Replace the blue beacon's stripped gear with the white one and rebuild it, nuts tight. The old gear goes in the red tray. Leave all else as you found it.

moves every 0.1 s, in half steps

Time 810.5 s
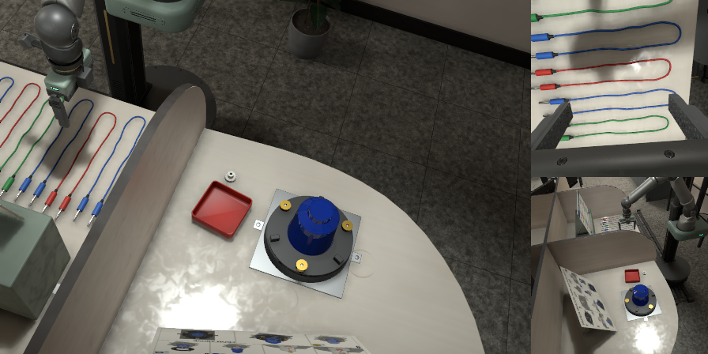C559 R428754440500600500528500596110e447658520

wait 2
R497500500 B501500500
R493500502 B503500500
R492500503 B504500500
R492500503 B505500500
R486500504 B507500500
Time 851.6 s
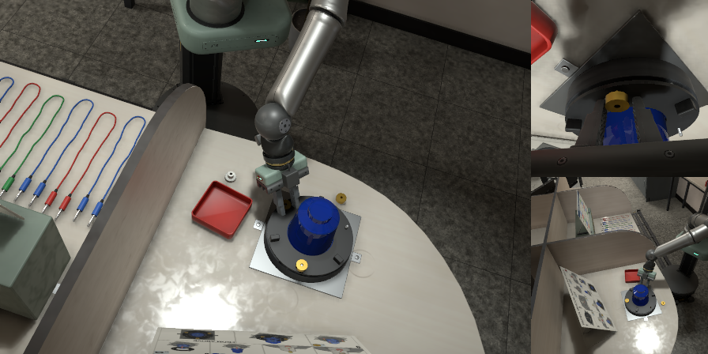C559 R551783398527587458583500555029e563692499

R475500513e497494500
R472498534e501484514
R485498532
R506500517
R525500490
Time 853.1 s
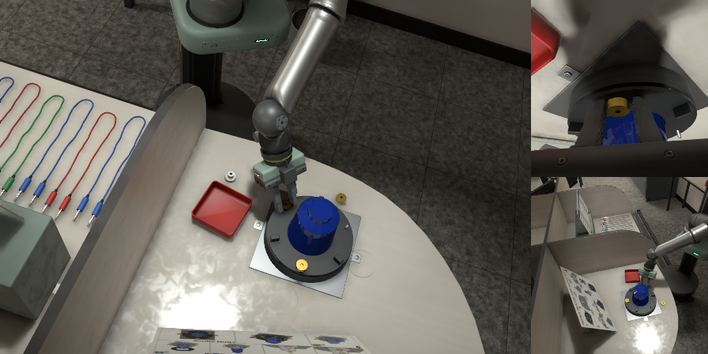C559 R550783400527587458584500555030e564691500

R504500487
R500500494
hold
hold
hold
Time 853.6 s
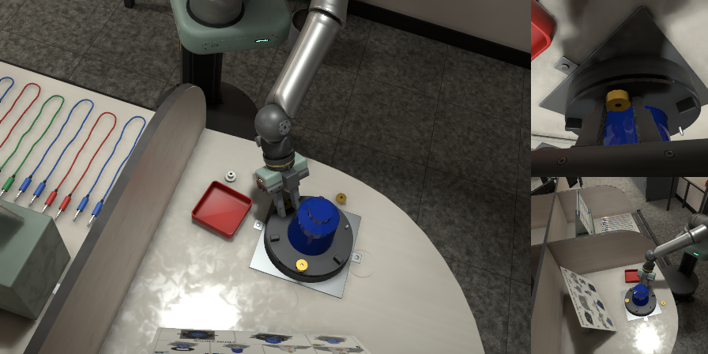C559 R551783398528587458583500555029e563692498

R494500497
R489500498
R480500517e500494506
R469500534
R485500532
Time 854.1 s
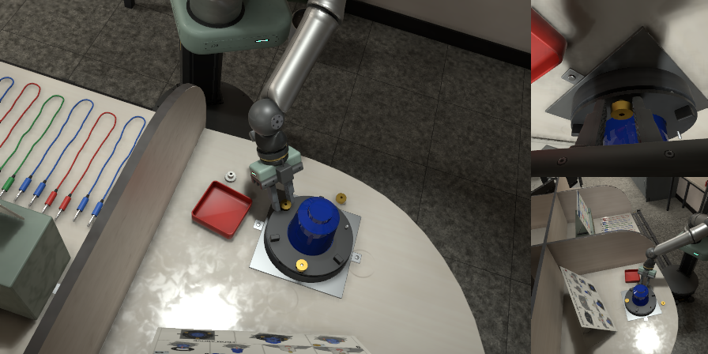C559 R547783402528586458583499555029e563690499

R506500517
R525500490
R528500466
R517502467
R492502485
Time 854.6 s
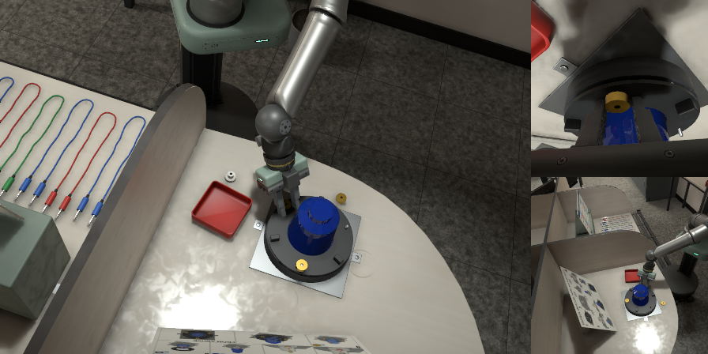C559 R551783398527587458583500555029e563692499

R474498511e497496500
R472498534
R486498530
R508500515
R526502489
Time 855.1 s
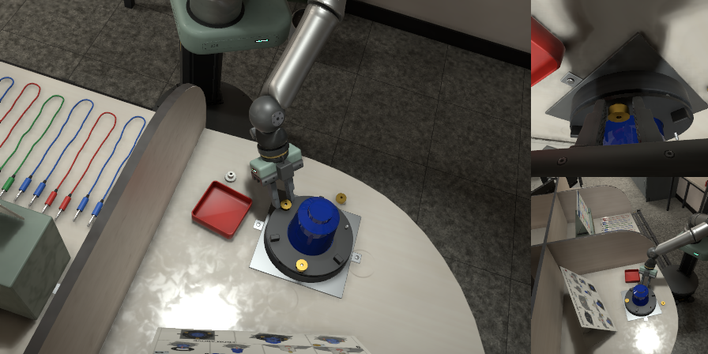C559 R548783403527586458584500555030e563689501

R530500467
R518502471
R502500489
R490496508
R485494516
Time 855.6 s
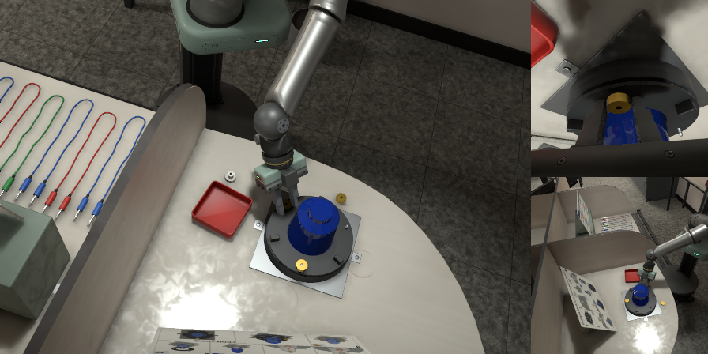C559 R550783399528587458583500555029e563691499

R491496513e503496506
hold
hold
hold
R500500500500500500471
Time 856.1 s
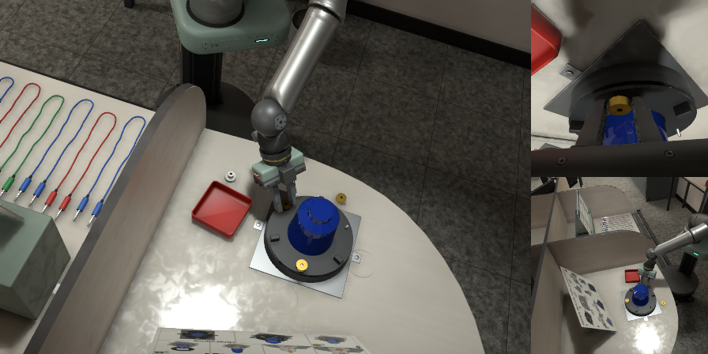C559 R549782401528587458583500555027e563690500

hold
hold
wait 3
R500500500500498500500
R500498500500484500500
R500496500500474500500
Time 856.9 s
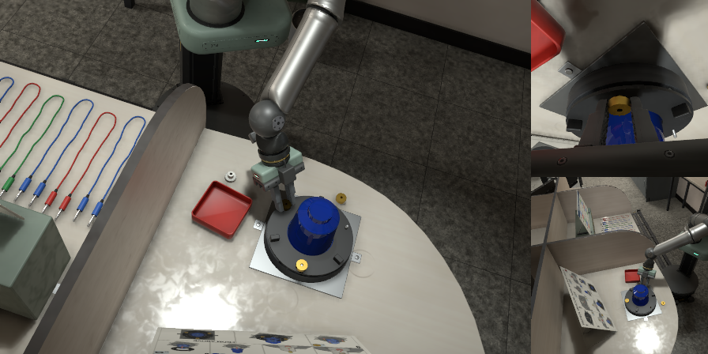C559 R549782401531587461579500562024e562690499

R500496500500480500500
R500496500
R500496500
hold
hold
hold
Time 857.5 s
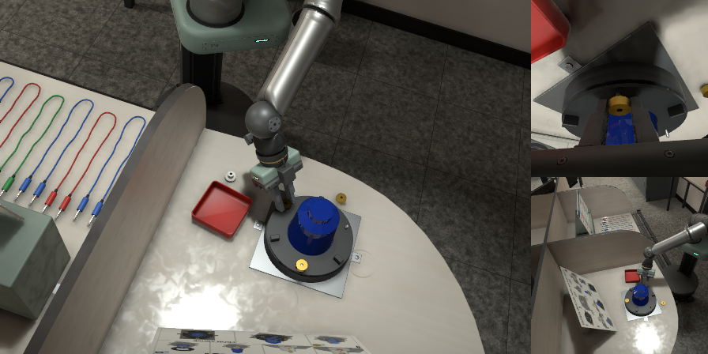C559 R549781401533587463575500566024e560689497

R500486500
R497474503500498500500
R489478515500496500500
R479494527500494500500e496486507
R471512538500492500500e496490504
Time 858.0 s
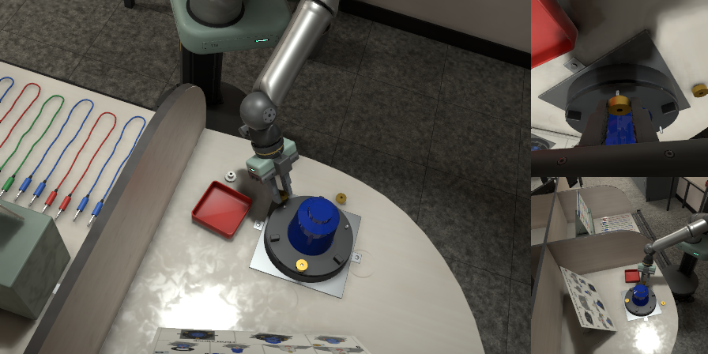C559 R546778405535586464572500569024e559686499

R464528546500490500500e493492499
R461544546500492500500e492502490
R465554541501492501500e495512485
R479550529501492501500e498518482
R489540515e499518483
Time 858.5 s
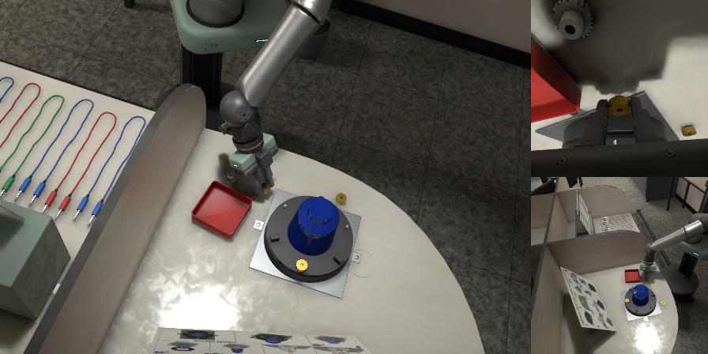C559 R537790415537587467567500575024e558687497

R496530504500498500500e501516487
R499520501e501514493
R501508501
hold
R500500500
hold
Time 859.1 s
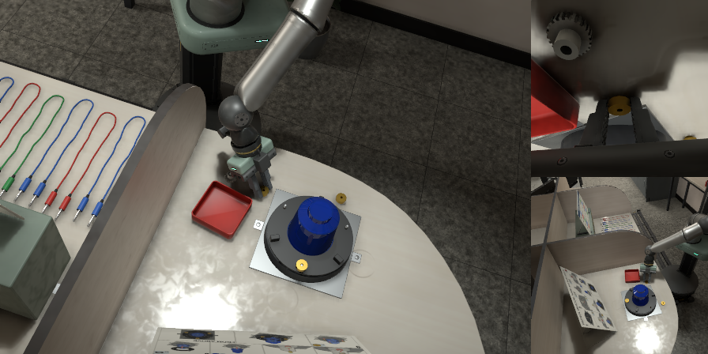C559 R537794416537587467566500575024e558690495

R500500500500500500510
hold
hold
hold
R500494500
R500466494498496496500
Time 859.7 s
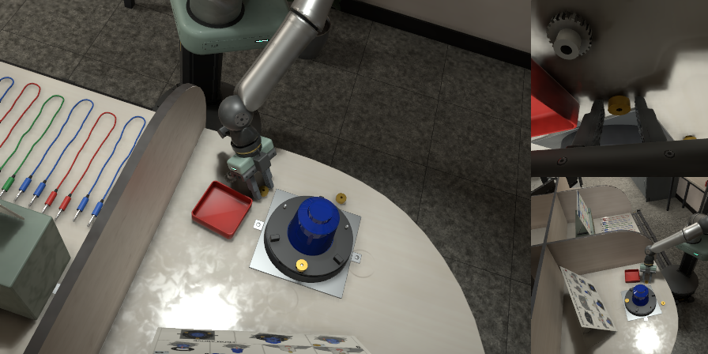C559 R537793416537587467566500575034e558689495

R499432486495490493500
R496412472492488490500e472462504
R498406458491486489500e469470496
R499410445492486490500
R503414438494486489500
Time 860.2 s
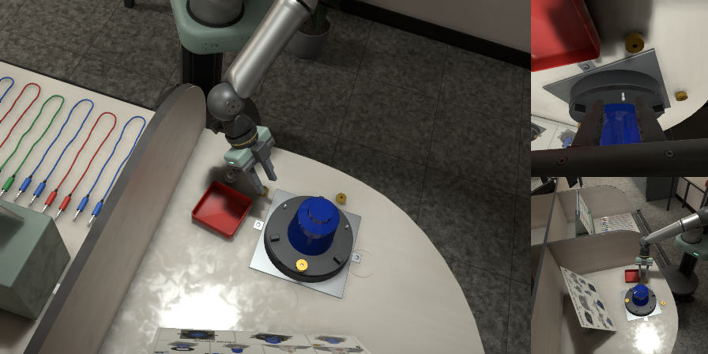C559 R537770406548581466557500582034e550681495

R508418432494488489500
R512424427494488489500e467508468
R520430421494486489500e467520459
R527440417492486488500e459528452
R538456413491484486500e456542444
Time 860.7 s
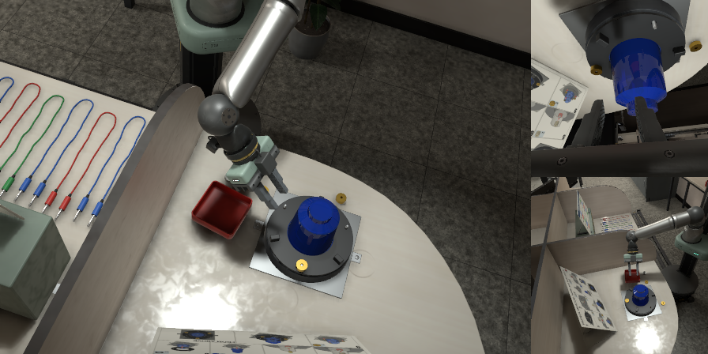C559 R541750385561573469546500589034e539683484

R548478414492482485500e454560437
R554516422494484483500e457576434
R554550438494484483500e460586440
R544578454494486483500e468590449
R531594472494488486500
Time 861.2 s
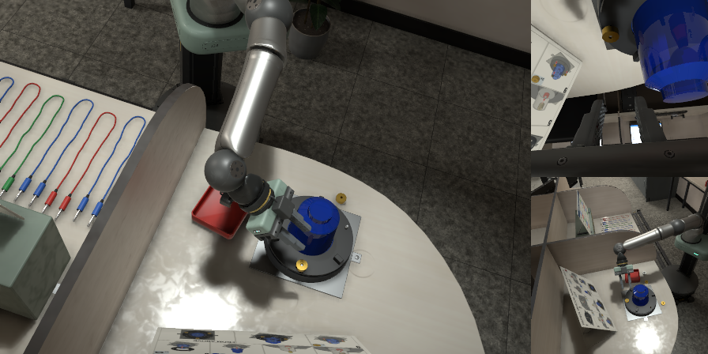C559 R555756366574563477530499595034e527705468

R521598486495490490500
R511590494497494492500
R503556497
R500518500500500497500
hold
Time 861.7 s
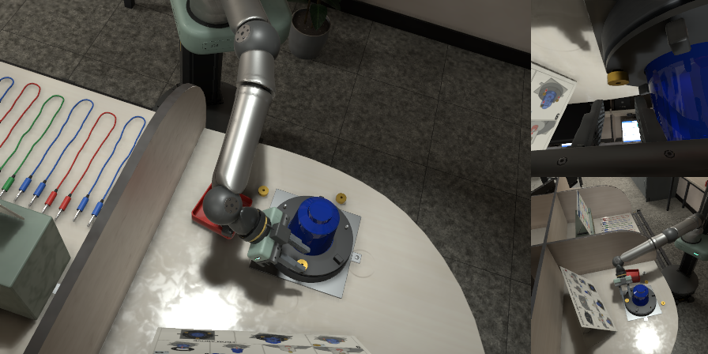C559 R558774364579557480525500597034e524718463

hold
R500520500499500501494
R500536500
R500536500
R501524499
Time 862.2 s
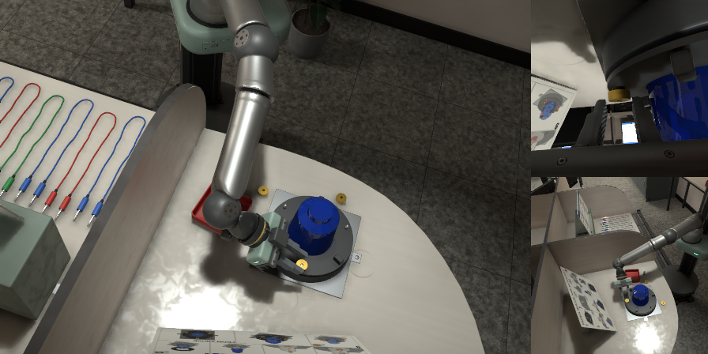C559 R558780364579557479525500597028e523721462

R511514491
R516506485
R490502493500500500500
R463500505e497490500
R467500513e510478507
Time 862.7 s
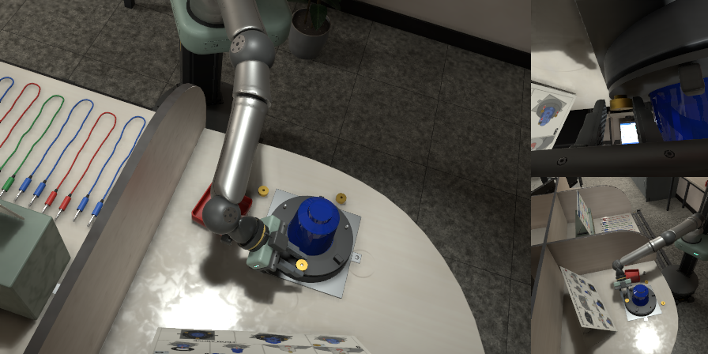C559 R557782364580557481524499597029e522723462

R491500516e520474510
R527500509e523492507
R543500491
R533504484
R508500483
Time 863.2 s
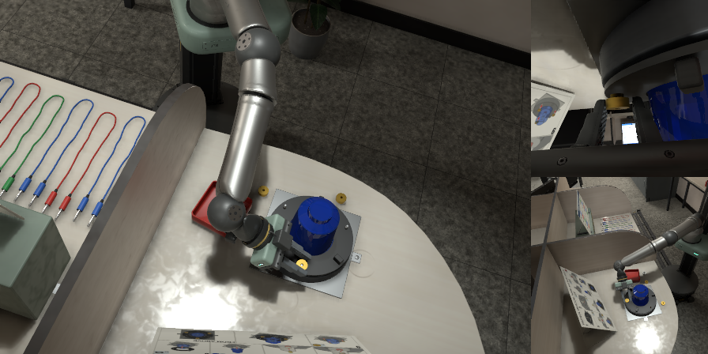C559 R561782364579557479525500597028e524723462

R474500493
R452500505
R464500513
R488500516
R527500509
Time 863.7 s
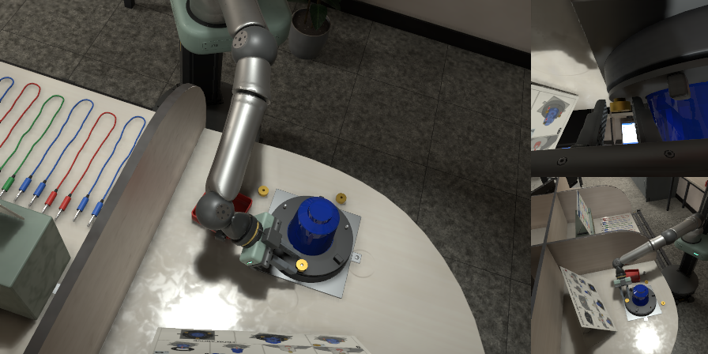C559 R555782366579557480525500597028e524720462

R545500492
R533504484
R508502483
R473500494
R452500505
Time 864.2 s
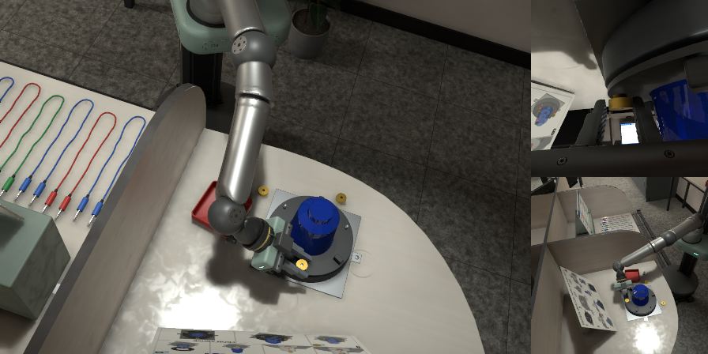C559 R559782363579557480524500597029e522724462

R464500513e506480505
R491500516
R529498507
R542500492
R533504484
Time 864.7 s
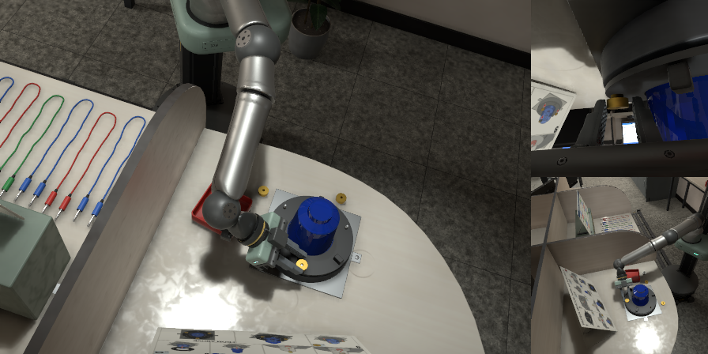C559 R559782365579557479525500597029e525721463

R508502483
R473502494
R452502505
R464500513
R490500517
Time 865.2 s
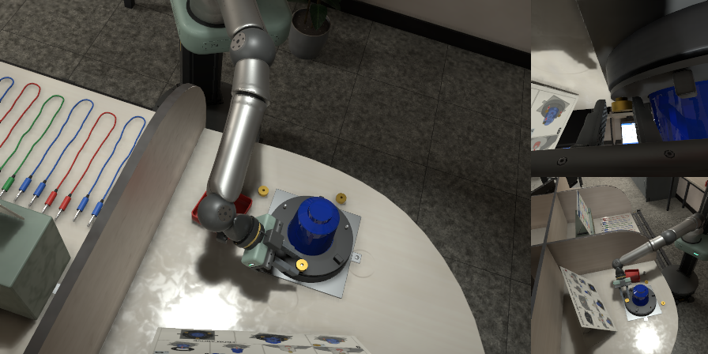C559 R554782365579557480525500597028e522721462

R527500509
R545502492
R533504484
R508502483
R474500493e484514494
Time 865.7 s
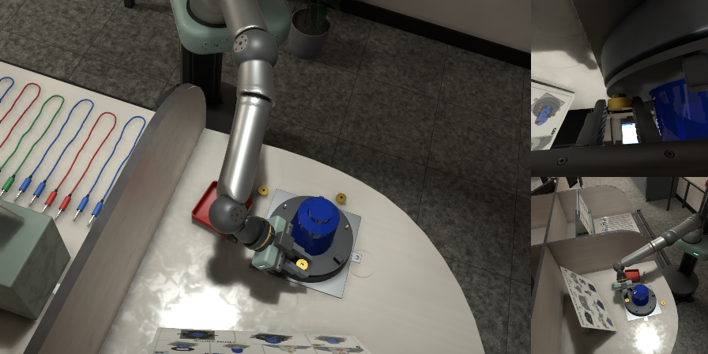C559 R561782363579557480525500597030e523724462

R455500505e493492499
R464500513e506478505
R490500517
R527500509
R543500491
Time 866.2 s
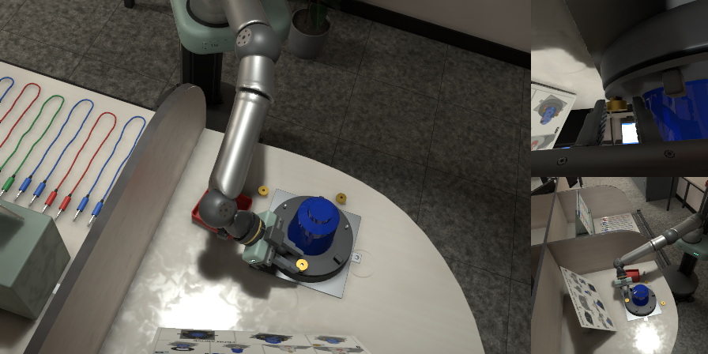C559 R556781365579557479526501597029e525720463

R533504484
R508504483
R471502493
R454502506
R462500512
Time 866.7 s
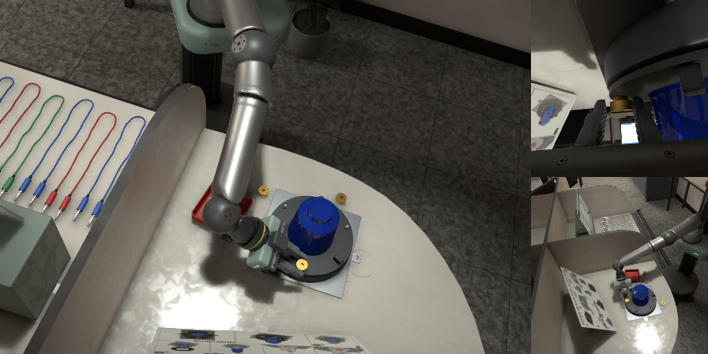C559 R557782364580557480524500597030e522723462

R491500516
R527500509
R544500494
R533504484
R508502483
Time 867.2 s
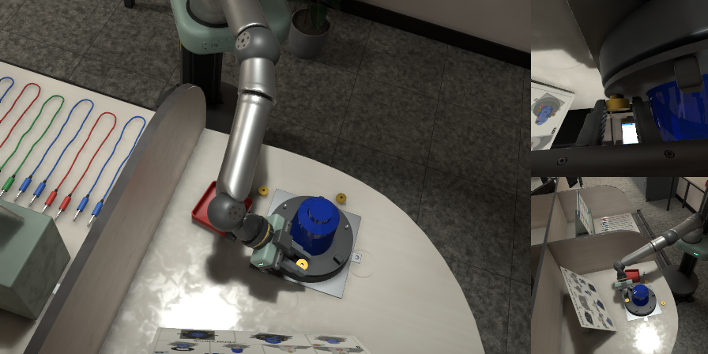C559 R561782364579557479525500597028e524723462

R474500493
R452500505e493492499
R462500515
R488500516
R527500509
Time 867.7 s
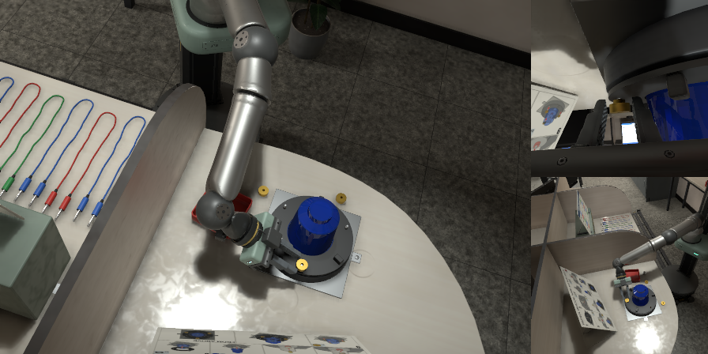C559 R555782366580557480525500597028e524721462

R545500492
R533504484
R508502483
R474502493
R455500505
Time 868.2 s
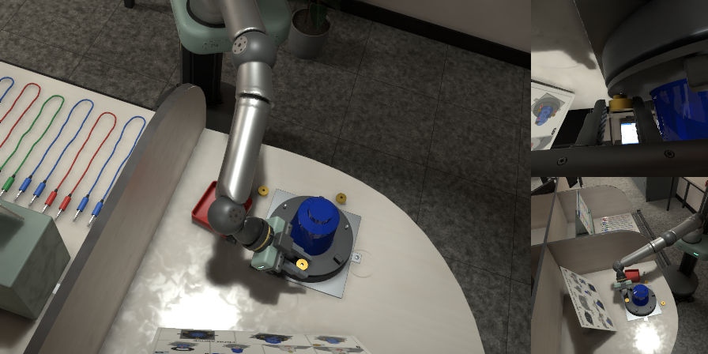C559 R559782363580557480524500597030e522724462

R464500513
R488500516
R527500509
R545500495
R535504491
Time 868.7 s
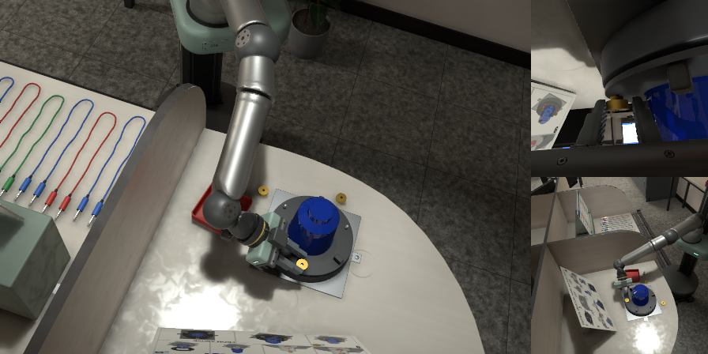C559 R559782365579557479526500597029e525721463

R515504492
hold
hold
hold
R498500493
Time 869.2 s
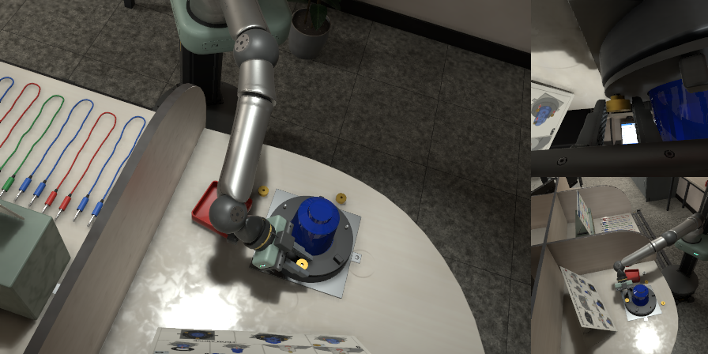C559 R561782364579557480525500597028e524723462

R492500490
R473500497
R455500505e493486502
R461500513e509478505
R491500516
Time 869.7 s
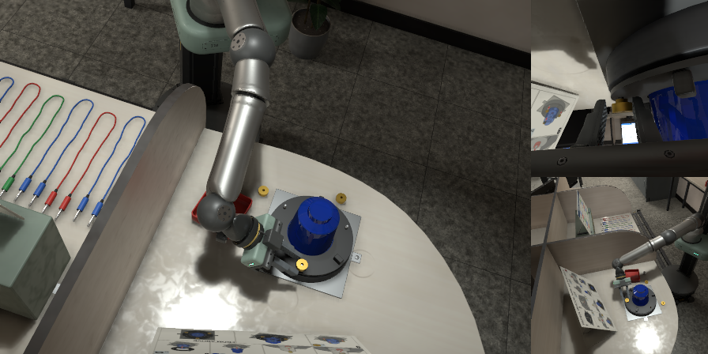C559 R554782365580557480525500597028e522722462

R529500507
R544500494
R535504491
R512502492500502500500
R491498498500514500500
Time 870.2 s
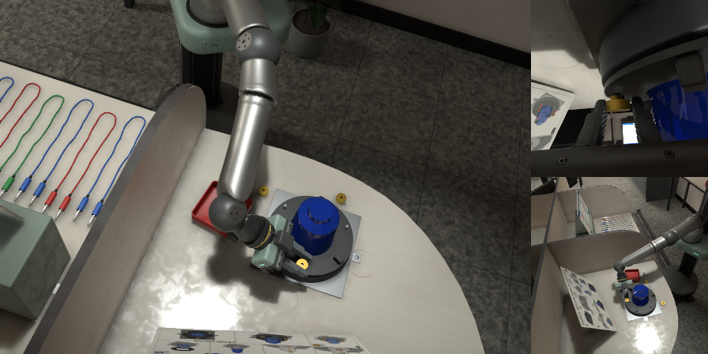C559 R561782364579557478526500597028e525722463

R479496502500526500500
R485496505500520500500
hold
hold
hold
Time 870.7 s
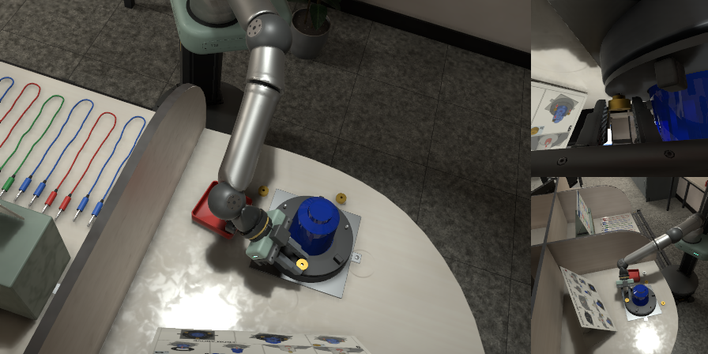C559 R558781364576557468538500592028e530715465

R500500500500500500472
hold
hold
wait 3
R500498500500498500500
R500498500500484500500
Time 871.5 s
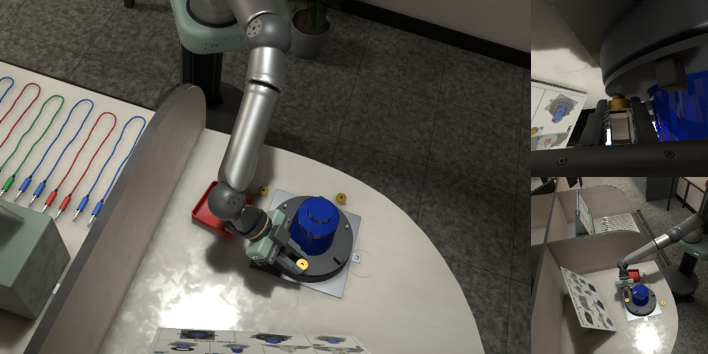C559 R558781364576557470536500593025e530715465

R500496500500472500500
R500496500500480500500
R500496500
R500496500
hold
